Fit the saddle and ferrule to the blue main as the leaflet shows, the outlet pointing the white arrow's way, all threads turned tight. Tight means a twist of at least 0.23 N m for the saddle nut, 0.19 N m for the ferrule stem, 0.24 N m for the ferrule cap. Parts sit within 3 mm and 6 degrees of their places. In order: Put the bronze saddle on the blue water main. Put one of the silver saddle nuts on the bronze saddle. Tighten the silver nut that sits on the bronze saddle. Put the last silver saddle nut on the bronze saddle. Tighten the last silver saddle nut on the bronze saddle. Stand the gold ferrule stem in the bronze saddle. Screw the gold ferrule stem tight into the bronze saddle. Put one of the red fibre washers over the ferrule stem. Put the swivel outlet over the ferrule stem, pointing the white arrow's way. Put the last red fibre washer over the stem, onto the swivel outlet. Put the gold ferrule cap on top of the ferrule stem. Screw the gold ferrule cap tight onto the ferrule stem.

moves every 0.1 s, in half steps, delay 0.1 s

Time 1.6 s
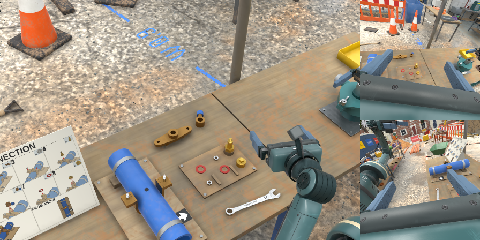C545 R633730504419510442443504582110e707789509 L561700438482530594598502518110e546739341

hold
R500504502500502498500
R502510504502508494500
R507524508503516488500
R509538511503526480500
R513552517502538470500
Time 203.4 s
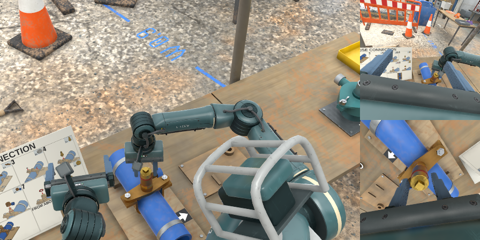C545 R478782466501600499404500473047e551734482 L446700412479530593598502521110e435739315

R500502500500398498500
R500500500500404498500
R500500500500434500500
R500500500500478500484
R500500500500534500500e502490498
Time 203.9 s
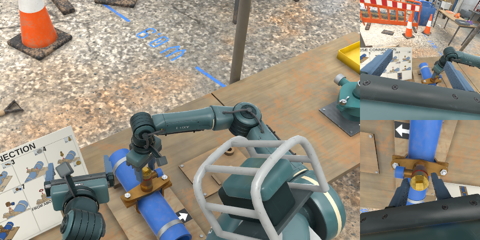C545 R478782466501600500442500419043e551736482 L446700412479530593598502521110e435739315

R500500500500582500500
R500500498500602502500
R500500498500606502500
R500500498500606502493
R500500498500606502504
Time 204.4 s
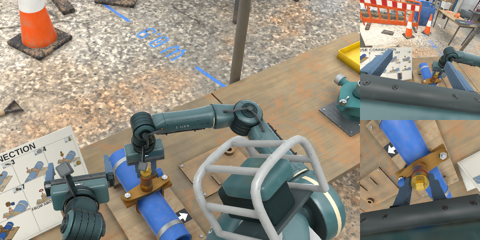C545 R478782467501600500400501495035e551733482 L446700413479530593598502521110e435739315

R498500498500606502500
R498500498502606502500e504482496
R498500498502606502500
R498500498502606502500
R498500498502606504500
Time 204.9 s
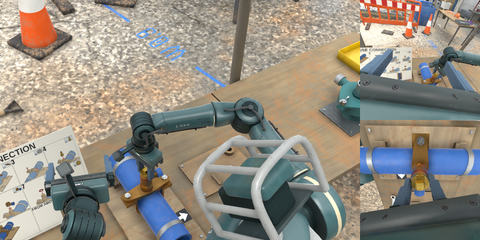C545 R478783466501600499443502582035e551729481 L446700413479530593598502521110e435739315

R498500500502606504500
R498500500502606502500e503478492
R498500500502606502500
R498500500502606502500
R498500500502606502500
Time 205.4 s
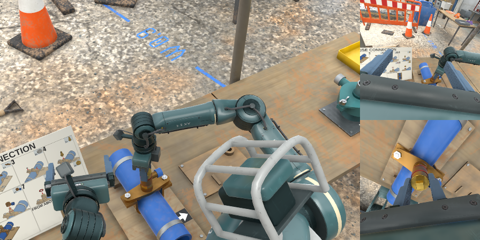C545 R478783466500600499539501592035e552725479 L446700412479530593598502521110e435739315

R498500500502606500500
R498500500502606500500
R498500500502606500500
R498498500502606500500
R498498500502598500500e497474482
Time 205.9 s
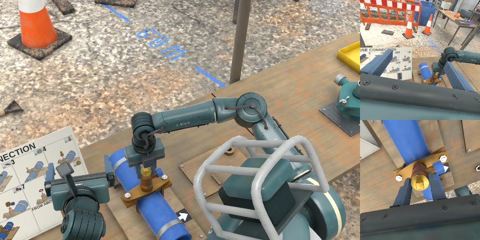C545 R478783466501600499599499516035e552720477 L446700413479530593598502521110e435739315

R498498500502588500500
R498498500502560500500
R498498500502524500511
R498498500500484500500
R500500500500452500500
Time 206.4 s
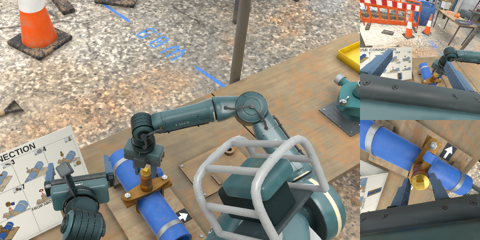C545 R478783466501600500597499478046e552717474 L446700412479530593598502521110e435739315

R502502502500440500500
R502500502500442500500
R500500500500460500500
R500500500500482498460
R500500500500522500460
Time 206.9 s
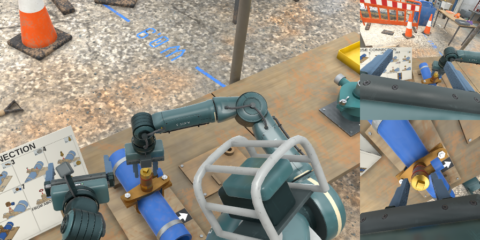C545 R478783466501600500598499519045e552720476 L446700412479530593598502521110e435739315

R500500498500554500460
R500500498500560502464
R498500498500550502500
R498500498500536500500
R498500498500522500500
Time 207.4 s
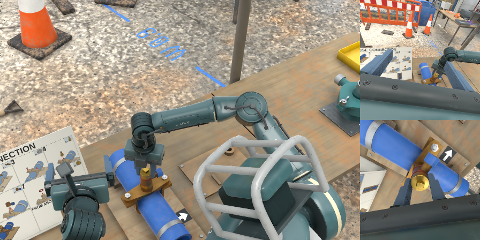C545 R478783467501600500597499474035e552717475 L446700413479530593598502521110e435739315

R498500498500512500500
hold
hold
R498500498500472500512
R498500498500446500500
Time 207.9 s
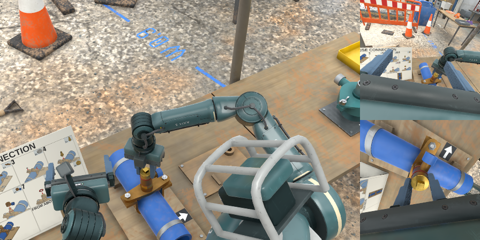C545 R478783466501600500597499477041e552718475 L446700412479530593598502521110e435739315

R500500500500440500500
R500500502500442500500
R500500502500458500500
R500500500500482500460
R500500500500514500460
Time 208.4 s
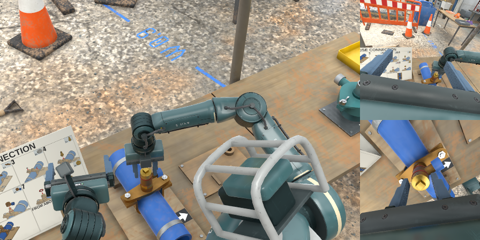C545 R478783466501600500598499519046e552720476 L446700413479530593598502521110e435739315

R500500500500536500460
R500500500500542500463
R498500498500536500500
R498500498500522502500
hold
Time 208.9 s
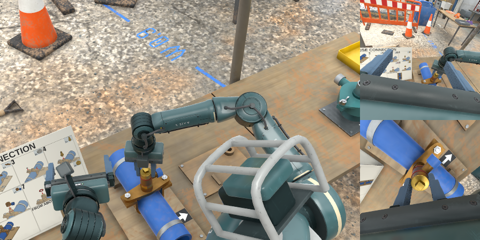C545 R478783466501600500600499491035e552719476 L446700413479530593598502521110e435739315

hold
R498500498500504500510
hold
R500500500
hold
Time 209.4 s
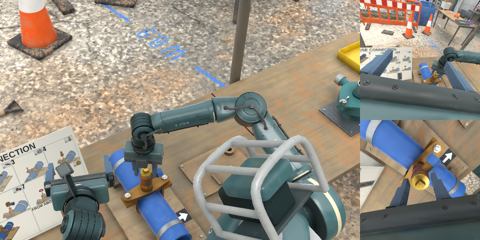C545 R478783466501600500599499489045e552719475 L446700412479530593598502521110e435739315

R500498502
R500486500
R500470498
R502448500502498500500
R504432500504494500500
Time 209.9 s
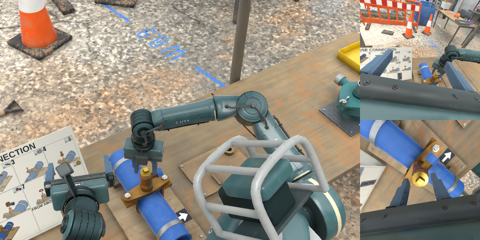C545 R478776466501600501599499490045e552716474 L446700413479530593598502521110e435739315

R510424497512482501500
R520424497522470502500
R541438491530462504500
R563454481532458506525e574440493
R576470475533456510500
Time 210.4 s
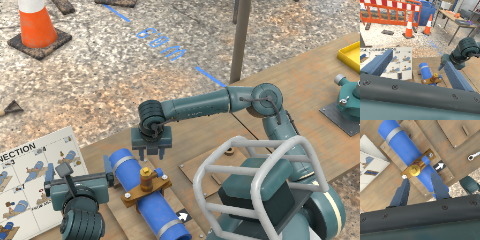C545 R487759464494597522598502519051e564702471 L446700412480530593598502521110e435739315

R582480470531456510500
R574486473527462508500
R561490478521470507500
R539494485514480503500
R524496492508488501500
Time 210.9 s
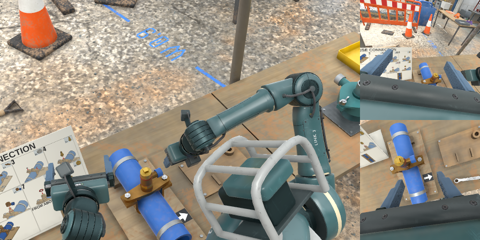C545 R505754458476589539587501549070e584695471 L446700412480530593598502521110e435739315

R510500495
hold
R500500500500500500500
hold
hold
hold
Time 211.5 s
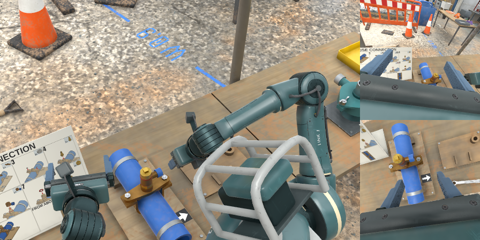C545 R506754457475588540586501551070e586695471 L446700412479530593598502521110e435739315

hold
hold
hold
hold
hold
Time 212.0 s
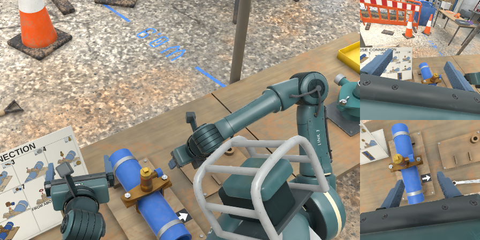C545 R506754457475588540586501551070e586695471 L446700412479530593598502521110e435739315

hold
hold
hold
hold
hold
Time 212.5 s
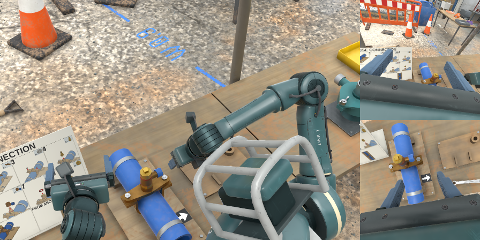C545 R506754457475588540586501551070e586695471 L446700412479530593598502521110e435739315

done
